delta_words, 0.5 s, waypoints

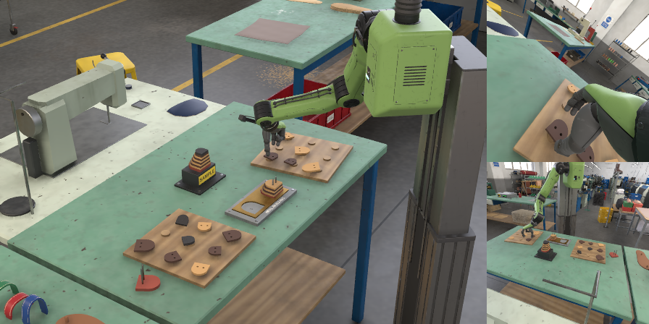R 91 1226 2257, 2 100 6, 40 -6 92, 58, tips 15 10 124, 24 83 125, 6 83 125, -10 40 66. Base. Camera 1283, 0 49 87, 100 1 0

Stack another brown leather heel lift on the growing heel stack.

R down 28 tipnear 2t500500500i500501500m500500500r500500499 B500500500
